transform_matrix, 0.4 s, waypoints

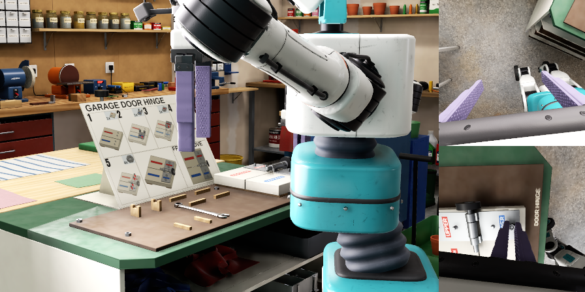R 137 -640 64, 0 -1 -100, -76 65 0, 12. L 280 220 283, 0 0 -100, 0 -100 0, 128. Base. Camera 85 1201 437, 16 -97 -17, -99 -16 0
right matrix: -0.649 -0.760 -0.004 0.137 -0.760 0.649 -0.006 -0.640 0.007 -0.001 -1.000 0.064; gripper: 0.012
left matrix: 1.000 0.000 0.000 0.280 0.000 -1.000 0.000 0.220 0.000 0.000 -1.000 0.283; gripper: 0.128
base: 0.000 0.000 0.000

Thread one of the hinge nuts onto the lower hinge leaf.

right matrix: -0.999 0.035 0.003 0.138 0.035 0.999 -0.002 -0.640 -0.003 -0.002 -1.000 0.063; gripper: 0.000
